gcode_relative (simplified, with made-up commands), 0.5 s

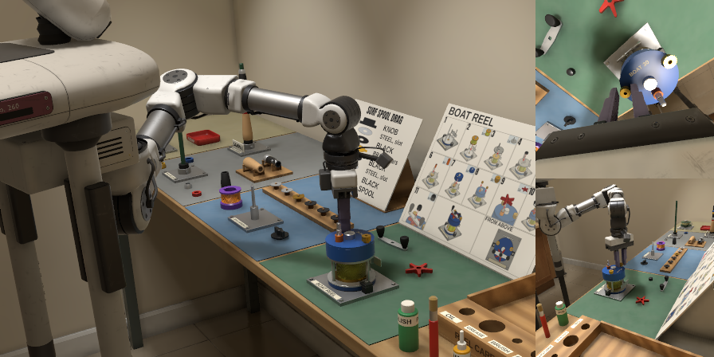R 662 -139 118, -1 1 -100, -64 -77 0, 22. Camera -443 -1269 744, 60 74 -31, 76 -65 -8

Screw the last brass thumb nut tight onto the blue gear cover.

G91 G1 X0.0 Y0.5 Z0.6 A-0.2 B-0.5 C56.1 S22.0
